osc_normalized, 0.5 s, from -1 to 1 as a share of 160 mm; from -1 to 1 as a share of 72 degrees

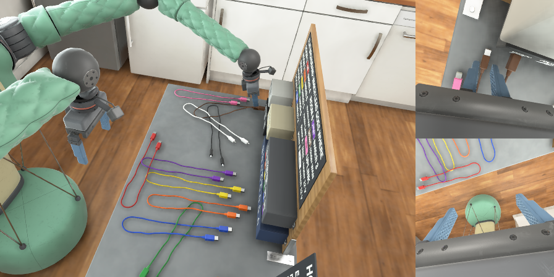R 620 -168 308, 0 0 -100, 0 -100 0, 110. L 997 456 40, 30 5 -95, 15 -99 0, 22. Camera 968 -635 902, -10 68 -72, 97 23 8

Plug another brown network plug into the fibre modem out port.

[-0.003, 0.006, 0.003, 0.000, 0.000, 0.000, -1.00, 0.038, 0.015, -0.115, 0.003, -0.004, -0.032, 0.60]
